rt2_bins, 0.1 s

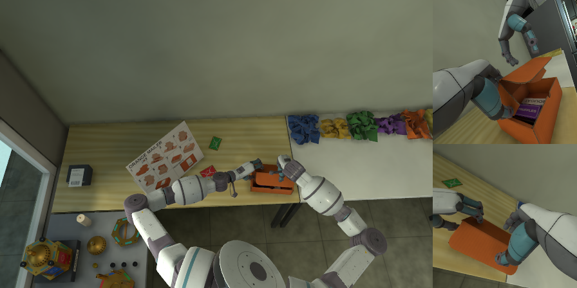R 714 -53 1016, -10 -1 -99, 97 20 -10, 73, tips 21 11 153, 30 105 154, 6 105 154. L 714 72 935, 41 -48 -78, -67 41 -61, 56, tips 21 -18 153, 29 -96 155, 6 -94 154. Base. Camera -18 67 2578, 45 15 -88, 29 -96 -1

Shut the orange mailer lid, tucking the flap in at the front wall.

0 128 128 128 128 128 128 98 128 128 128 128 128 128 128 128 128 128 128 128 128 128 128 138 128 128 128 128 128 128 128 128 128 128 128 128
